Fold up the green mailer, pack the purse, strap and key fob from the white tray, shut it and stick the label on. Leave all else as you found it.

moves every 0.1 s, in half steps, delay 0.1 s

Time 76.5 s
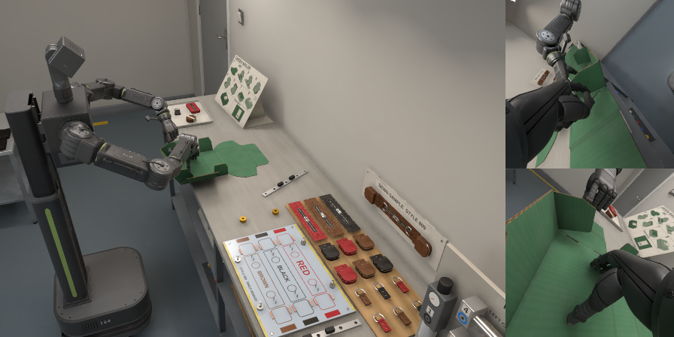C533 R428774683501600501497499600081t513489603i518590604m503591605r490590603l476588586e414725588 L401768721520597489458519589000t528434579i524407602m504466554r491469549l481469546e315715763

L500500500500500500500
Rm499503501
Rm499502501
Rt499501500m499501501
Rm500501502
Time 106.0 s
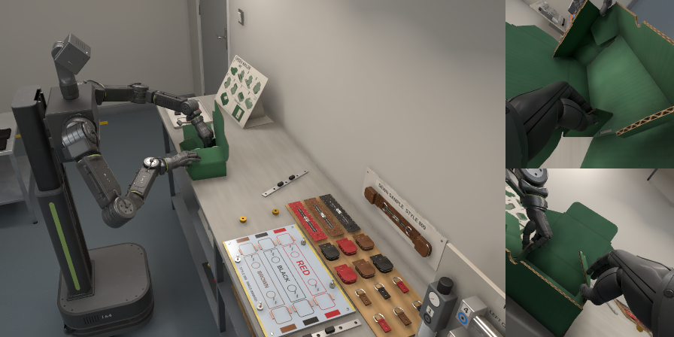C533 R436756656558569544563428530024t516531602i517567606m503565605r490573602l477575591e382744555 L446765709517598512441500581000t513466604i514457605m505462553r491464547l482465543e360717755

R499498502497506503500t497493502i501492500m500495500r500490500l500488500
R496488501496516505500t497491502i501494499l500499499
R494478500495524509500t497483503i501502500m500509501r500509500l500510500e513512527
R492472500495528509500t497490502i501500500m500506501r500504500l500507500e514516536
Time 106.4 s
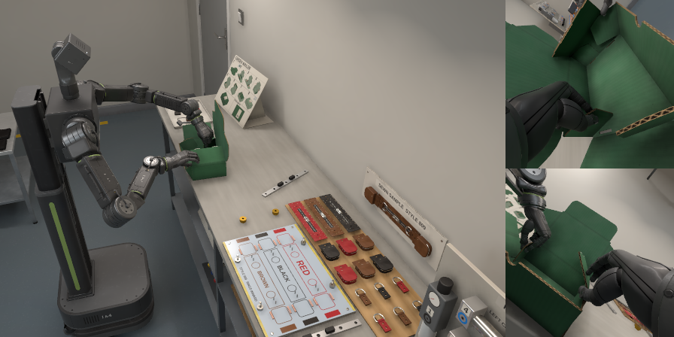C533 R436755656559569542564429528024t515526603i517565606m503559605r489560602l477560592e383744556 L446765709517598512441500581000t513466604i514457605m505462553r491464547l482465543e360717755

R490472499495526509500t498489500i501504500m500506500r500506500l500507500e513520541
R489476501495524509500t499498500i501500500m500501500r500501500l500501500e504528543 Le502498501
R490482499495520509500t500494500i500505500m500504500r500505500l500504500e495528538
R490490497495514509500t500499500i500502500m500501500r500501500e487526530
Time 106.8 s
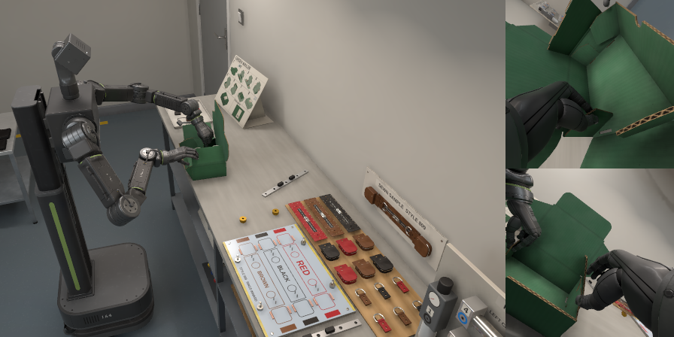C533 R435751655560573532571433519041t512513604i518567605m503566605r489566602l477569592e384747562 L446765710517598512441500581000t513466604i514457605m505462553r491464547l482465543e360717755

R488498497498510508500t500494500i500507500m500505500r500506500l500505500e483524522
R488502497498508508500t500498500i500500499m500502500r500501500e480522517
R488502497498506506500t500494500i500504500m500506500r500506500e480522517
R488502497498506506500t500497500i500499500m500501500r500501500l500502499e479520515
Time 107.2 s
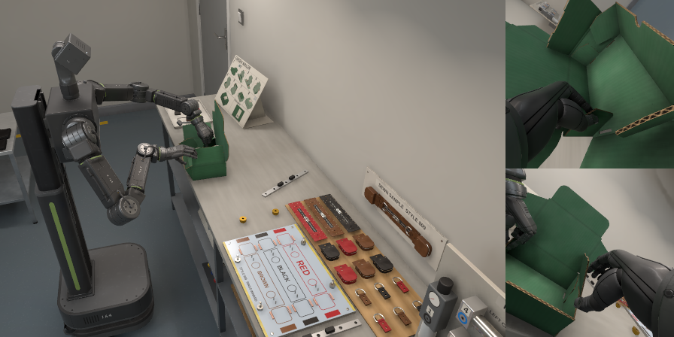C533 R433750655559576526576436515050t512509605i518572605m503570605r489570602l477574592e382751566 L446765710517598512441500581000t513466604i514457605m505462553r491464547l482465543e360716755

R488502497498506506500t500494500i500506500m500506500r500507500l500504499e478522517
R488502497498506506500t500490500i500510500m500510500r500511500l500507497e478520517
R493502496498506506500r500510500l500506498e483516514
Rl500506498
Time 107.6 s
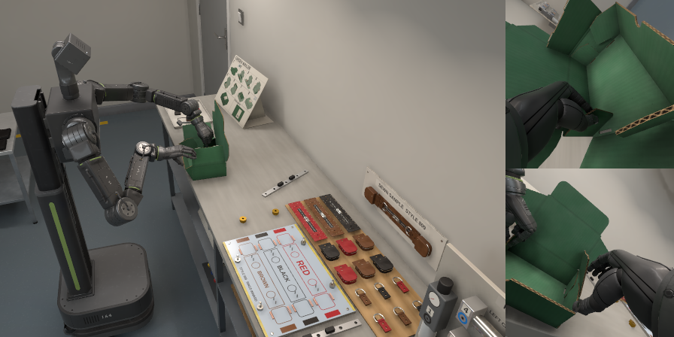C533 R431750654557579524578439513061t512503605i518576605m503576606r489577603l477576591e379755569 L446765710517598512441500581000t513466604i514457605m505462553r491464547l482465543e360716755

R498500499l499505498
R500500500500500500500
Rl500502499
hold
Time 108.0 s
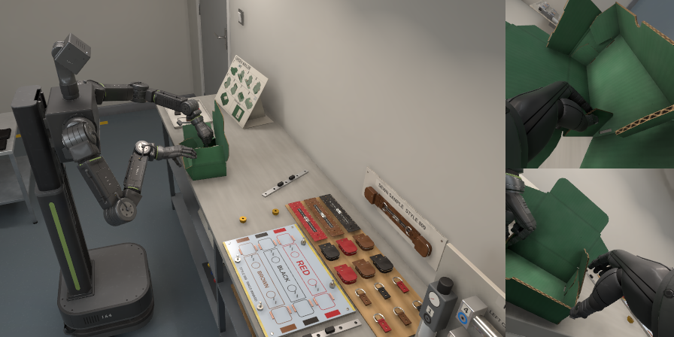C533 R430750653556580522579440512073t512496605i518582605m503582605r489583602l476582589e377756570 L446765710517598512441500581000t513466604i514457605m505462553r491464547l482465543e360716755

R500502500t500498500i500502500m500502500r500502500l500502499
R499508502501502496500e486510504
R498516501502506494500t500497500i500503500m500503500r500503500l500502499e472518509
R498520501500508492500e463524512
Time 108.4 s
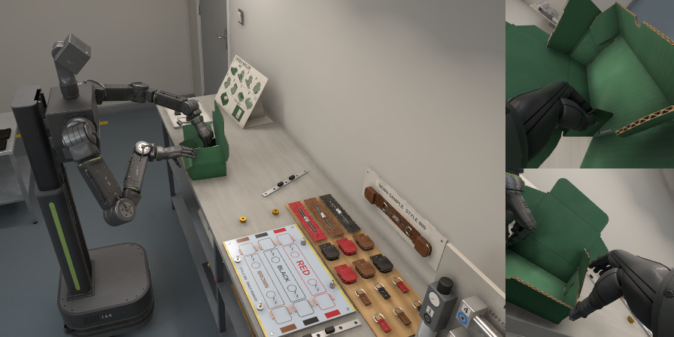C533 R430751653557579522579439512077t512494605i518584605m503584606r489584602l476584588e377756570 L446765710517598512441500581000t513466604i514457605m505462553r491464547l482465543e360716755

R498524501501508490500t501498500i500502500m500503500r500503500l500502499e461522511
R498524501501508490500e461522511
R499522502501506490500t501500500i499500500m501500500r500500499l500501500e461520511
R503516503501506490500t500501500m500499500r500499500e465518513
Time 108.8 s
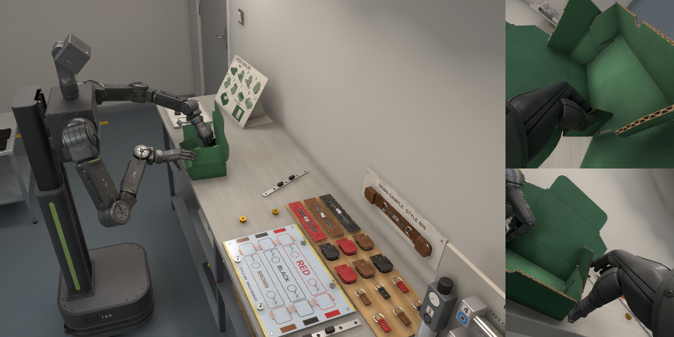C533 R430754654562576520576435508081t513492604i518587605m503587606r489587603l476586587e371760572 L446765710517598512441500581000t513466604i514457605m505462553r491464547l482465543e360716755

R507512504501504488500t500502500i500497500m500497499r500497500l500498501e471516512
R513508506501504488500t499504501i500497501m500499500e475514513
R515506505500504487500t500512502i500493501m500496500r500497500l500497501e480512513
R517504507500502487500t500521502i500489502m500494501l500498501
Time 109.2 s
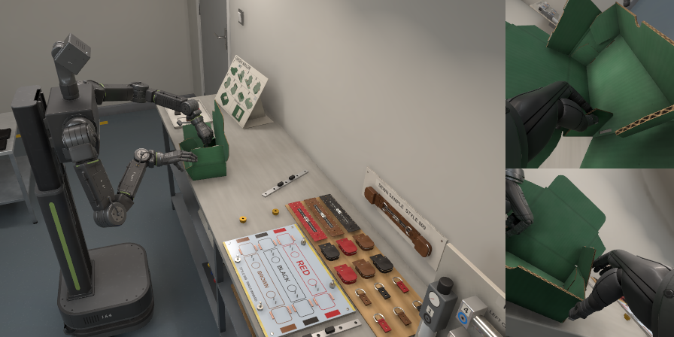C533 R432756654568571519572430505077t513495605i517585606m503585605r489584602l476584588e366763574 L446765710517598512441500581000t513466604i514457605m505462553r491464547l482465543e360716755

R515504505500500487500t501521501i500488501m500493500r500496500l500498501
R515502506501496488500t501529498i500485501m500492500r500495500l500497502
R513502504501490490500t501517499i500490501m500496500
R513502504502486492500t500508498i501493500m500497500r500496500l500496502
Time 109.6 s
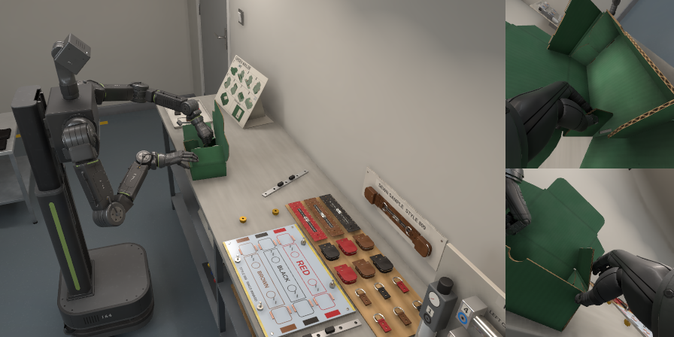C533 R434756655572566519567426505043t513519606i516574607m503576605r489580602l476581589e365763575 L446765710517598512441500581000t513466604i514457605m505462553r491464547l482465543e360716755

R513504504502484494500t501507496i501487498m500489499r500496500l500496502
R511504505501480496500t500498498i501493498m500493499
R511506505499478498500t500492500i501497499m500496500r500495500l500497501
R509504505498476499500t500484500i501506499m500506500r500499500l501499500
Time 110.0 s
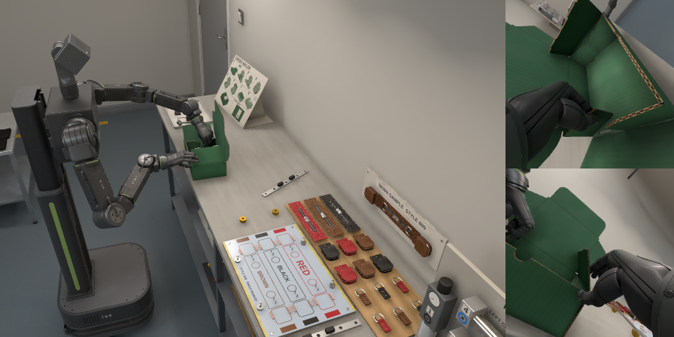C533 R436756656573563527563423511035t513520604i517568606m503568605r489575602l476577591e366761571 L446765710517598512441500581000t512466604i514457605m505462553r491464547l482465543e360716755

R509506505500478500500t500483500i501507499
R505504504500484500500t500485499i502507499r500501500 Lt506470483
Rt500490499i502504500
hold
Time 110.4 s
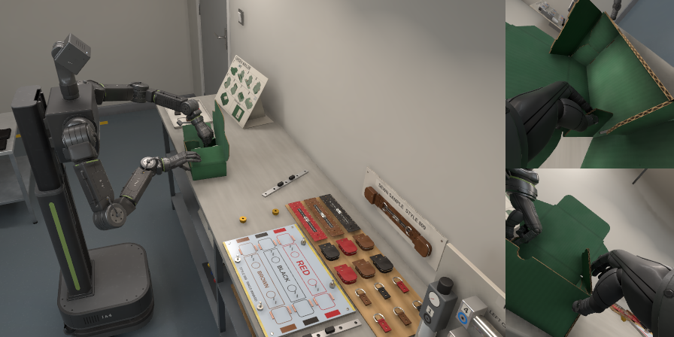C533 R437757656570563534561423518059t513503604i517575605m503574605r489574602l477576591e368758566 L446765710517598512441500581000t513466604i514457605m505462553r491464547l482465543e360716755

hold
Rt500498500
R501500502t500507501i501496500m500499500r500494500l500495501
R501500502500496500500t500512501i500494500m500498500l500494501
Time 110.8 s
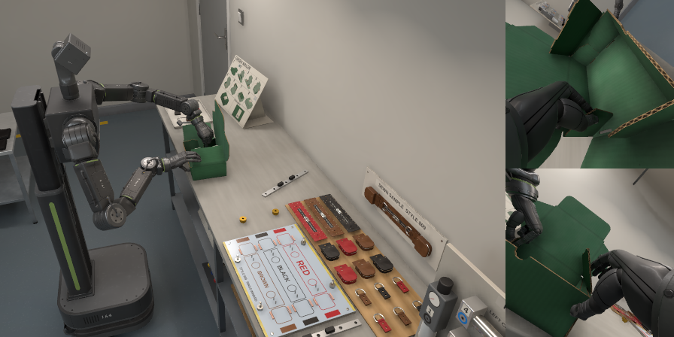C533 R437757656569563535561423518065t513498604i517576605m503574605r489574602l477576591e369758565 L446765710517598512441500581000t513466604i514457605m505462553r491464547l482465543e360716755

R503500503500494500500
R506500502500492500500m500498500
R508500502500490500500t500508500i501494501m500498500r500498500l500498500
R508500502499490502500t500508500i501493501m500497500r500498500
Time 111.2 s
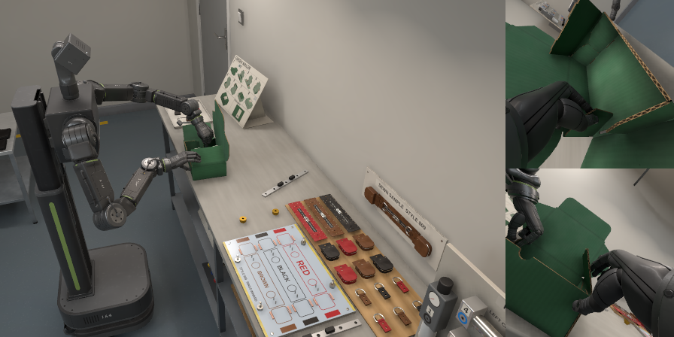C533 R437756656568563537560423520055t513505605i517574605m503572605r489569602l477570592e369757564 L446765710517598512441500581000t513466604i514457605m505462553r491464547l482465543e360716755

R510500503499490502500r500497500l500498500
R508500502499492502500t500507500i501494500m500498500
Rt500507500i501494500m500498500r500498500l500498500
Rr500498500
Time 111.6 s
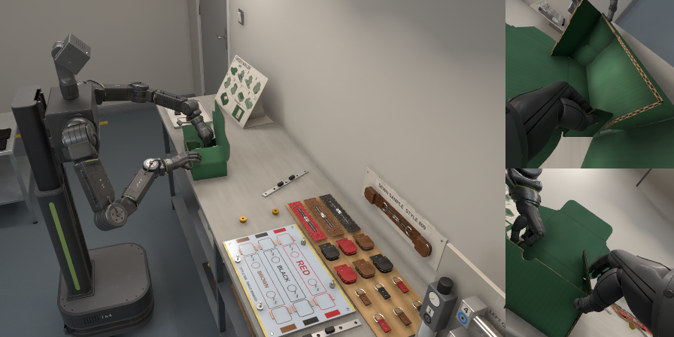C533 R438756656566563541560423523050t513508605i517572605m503569605r489566602l477568592e371755562 L446765710517598512441500581000t513466604i514457605m505462553r491464547l482465543e360716755

Ri501494500
Rm500499500
hold
R501502502498498501500
R501504502491496508500
R503506505485494514500
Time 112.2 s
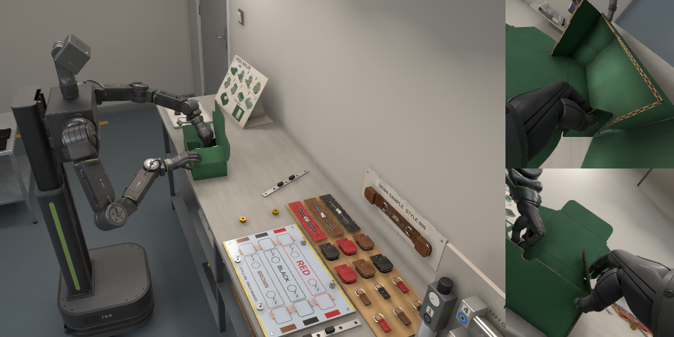C533 R438756656565564541560424524049t513508605i517572605m503567605r489564602l477566592e371755562 L446765710517598512441500581000t513466604i514457605m505462553r491464547l482465543e360716755

R503510505482492520500t500507500i500493500m500499500r500499500l500499500
R503512505481490523500
R503512503480490525500t500506499
R503512503478490525500e552464494
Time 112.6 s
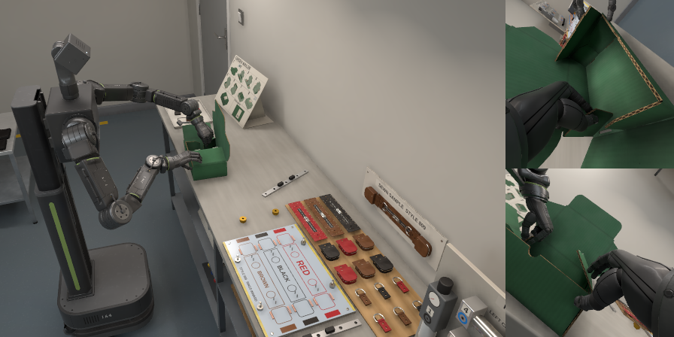C533 R438757657556573538566432533045t513512605i517572605m504567605r489564602l477566592e376752561 L446765710517598512441500581000t513466604i514457605m505462553r491464547l482465543e360716755

R503514503478490525500
R503514503481490523500
hold
hold
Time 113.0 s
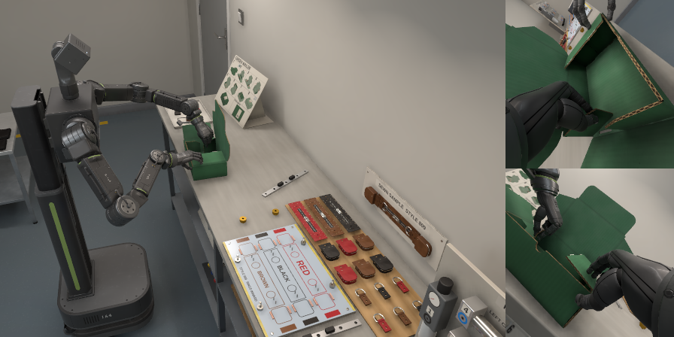C533 R438759657545583532571445543041t514515604i517568606m504568604r489563602l477566592e384746560 L446765710517598512441500581000t513466604i514457605m505462553r491464547l482465543e360716755

hold
hold
R502510501497500503500
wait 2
L496506507500514500500
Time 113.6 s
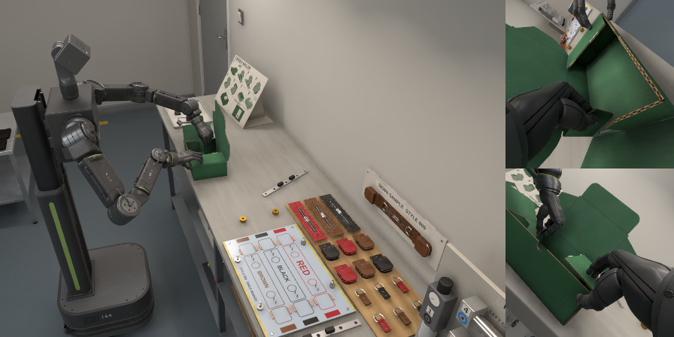C533 R438759657543585531572447545041t514515604i517567606m504568604r489563602l477566592e386745560 L446765710517598512441500581000t513466604i514457605m505462553r491464547l482465543e360716755

L491496516500526500500
L489488524499534502500
L490484528499536502500t504477489i505524486
L490484528500528500500t501492497i501509496
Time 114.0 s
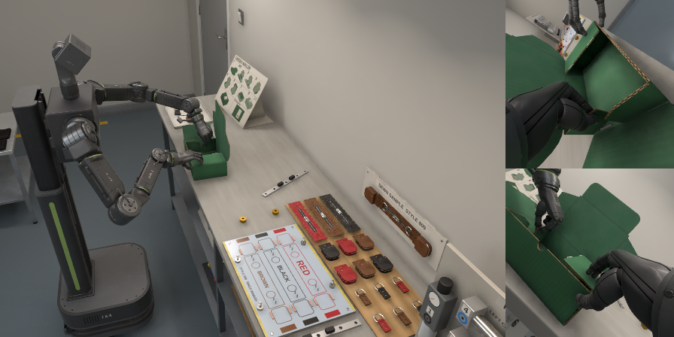C533 R438759657543585531572447545040t514515604i517567605m504568604r489563602l477566592e386745560 L445764712518598510452500588000t513466604i514457605m505462553r491464547l482465543e359716756

L490490528500520500500t500501500i500499500
Rr500499500 L492494521t501501500i500499500
L496496513t501501500i500498500
Lt501502500i500498500
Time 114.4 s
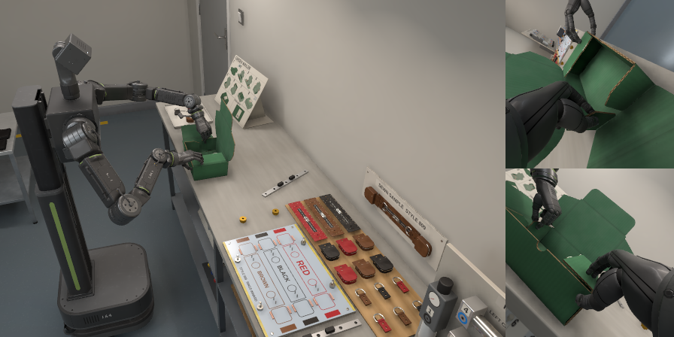C533 R438759657543585531572447545041t513515604i517567605m504569605r489564602l477566592e386745560 L444762716519598508462500593000t512469604i514455605m505462553r491464547l482465543e358715757

Lt501504500i500496500
hold
Lt500502500i499497500m500501502r500501502l500501502
Li499498500m500500504r500502503l500502503
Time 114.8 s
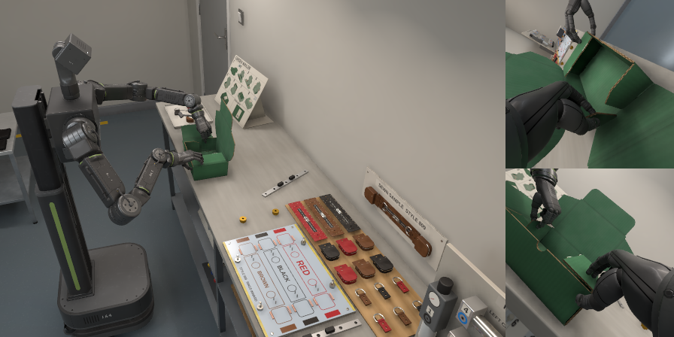C533 R438759657543585531572447545041t513515604i517567605m504569605r489564602l477566592e386745560 L444762717519598508462500593002t513472604i514452605m505462553r491464547l482465543e358715757

Lt500502500i499497500m500502505r500502506l501502505
Lt500504500i500495500m500500506l500500503
L500500500i500495500m500500504r500500503l500500503
Lm500499503r500500502
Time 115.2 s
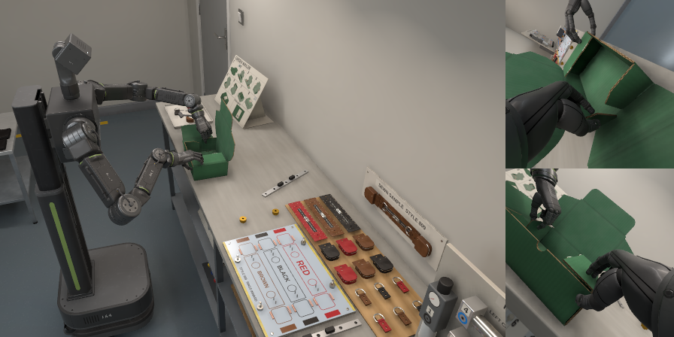C533 R438759657543585531572447545041t513515604i517567605m504569605r489564602l477566592e386745560 L444762717519598508462500593006t513474604i513448605m505464559r491466553l482467548e358715757

L500496500t500502500m500500502r500500502
L500480500t500504500i499496500m500500502l501500501
L500460500t500503500i500497500
L500434500t500507500i500493500
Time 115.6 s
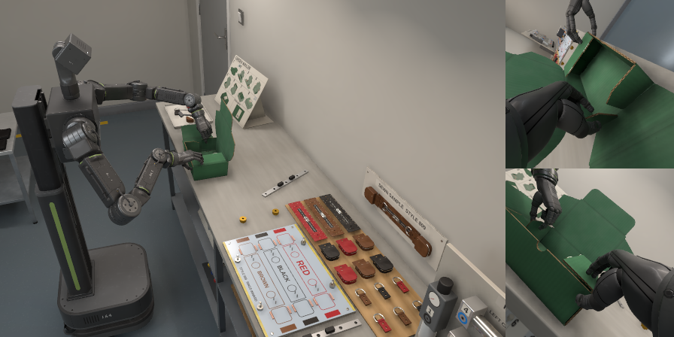C533 R438759657543585531572447545041t513515604i517567605m504569605r489564602l477566592e386745560 L444761717519598508462500593011t513478604i513444605m505463562r491466555l482467549e358715757

L498420501t500502500i500498500
L489422503491494502500t500507500i500494500
L479434506480486503500t500502500i500498500
L469450512472480504500t500507500i500493500l500501501
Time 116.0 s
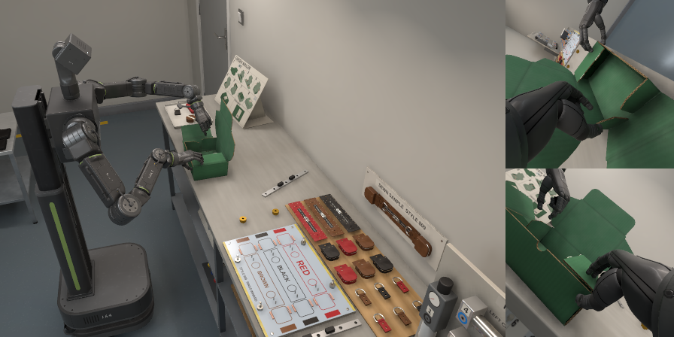C533 R438759657543585531572447545041t513515604i517567605m504569605r489564602l477566592e386745560 L443749717519598506461502592019t513483604i513438605m505463562r491466555l482467550e358711759

L464462516465476504500t500502500i500498500e446498534
L456474535466476502500t500507500i500494500
L454482555466478500500t500502500i500498500
L450492585471480500500t500507500i499493500
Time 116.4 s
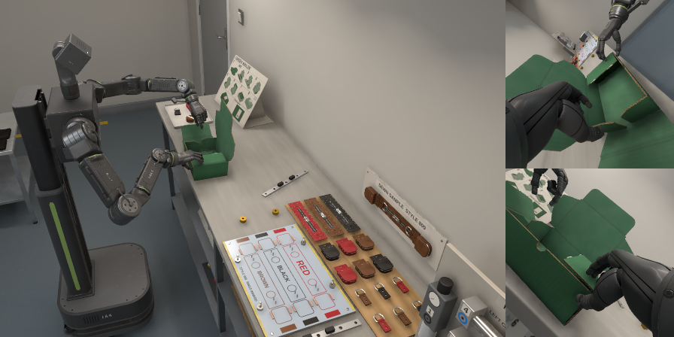C533 R438759657543585531572447545041t513515604i517567605m504569605r489564602l477566592e386745560 L437743721518598490449517584027t512488604i513433605m505463562r491466555l482468550e350710764

L447500607475484499500t500502500i499498500
L443504621478484498500t500507500i500494500
L445506621480486496500t500510500i500490500
L459504588486490498500t500515500i500488500
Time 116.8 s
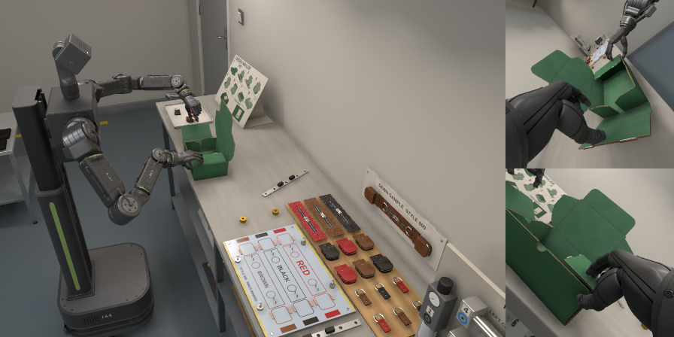C533 R438759657543585531572447545041t513515604i517567605m504569605r489564602l477566592e386745560 L429742737520595478442530576035t512493604i512428606m505463562r491466555l482468550e336711770

Lt500515498i500486498
Lt501510498
L499500504
L500500500500500500500t500502500
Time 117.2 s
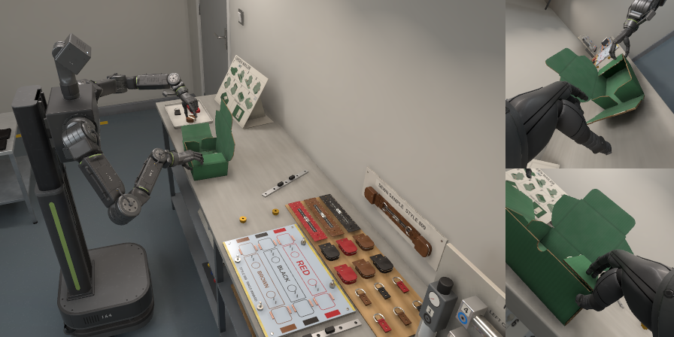C533 R438759657543585531572447545041t513515604i517567605m504569605r489564602l477566592e386745560 L425743746522594474440534572058t513509603i512413604m505463562r491466555l482468550e330712772

hold
hold
Li500499500
Li501499500m500500502
Li502500500m499499513r500502506l501500501
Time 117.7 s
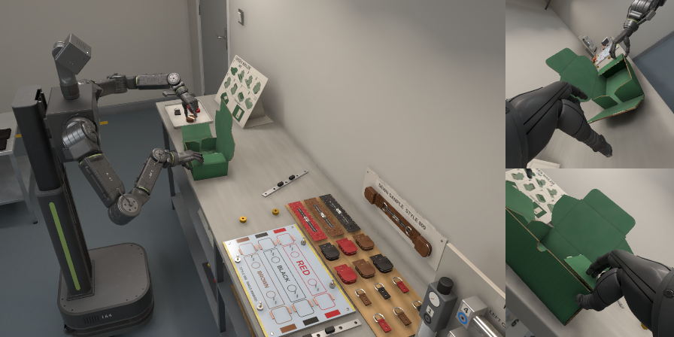C533 R438759657543585531572447545041t513515604i517567605m504569605r489564602l477566592e386745560 L425743746522594474440534572061t512510603i512411604m505463562r491466555l482468550e330712772

Li504500501m498484533r499496527l501501516
Li504500501m498463540r498471545l499488535
Lm499455529r497451540l494459538
Li502500500m500465511r498452521l493447521
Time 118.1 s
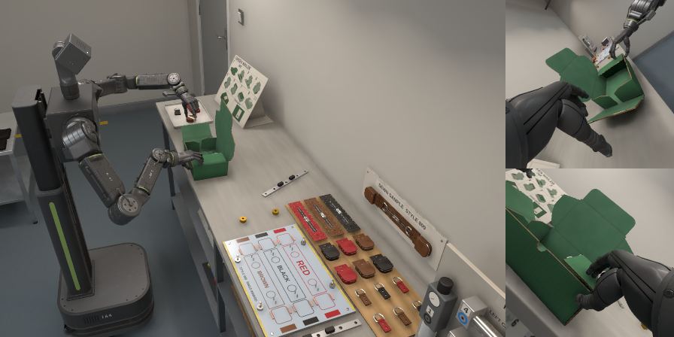C533 R438759657543585531572447545041t513515604i517567605m504569605r489564602l477566592e386745560 L425743746522594474440534572071t512510603i517410604m503442601r490455592l482465576e330712772

Lm500480501r501471503l495460504
Lm500489500r501485498l499481495
Lt500499500i500501500m500496500r500495499l500493497
L505500489504502501500t500498501m500501500e511494499
